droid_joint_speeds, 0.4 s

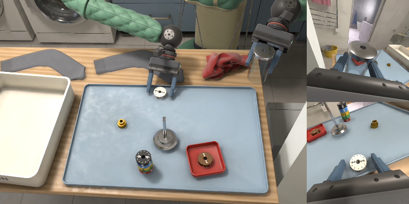R joints 88 31 -98 122 -153 79 91, 757 33 21, 81 13 -57, 16 -99 0, 77. L joints 127 77 -119 136 29 -53 -101, 714 349 260, 96 -9 -26, -9 -100 0, 57. Torso joints 505. Camera 1428 386 1023, -50 -29 -82, -42 90 -6

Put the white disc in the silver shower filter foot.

[0.00, 0.00, 0.00, 0.00, 0.01, 0.00, -0.01, 0.66, 0.00, 0.00, 0.00, 0.00, 0.00, 0.00, 0.00, 0.57, 0.000]
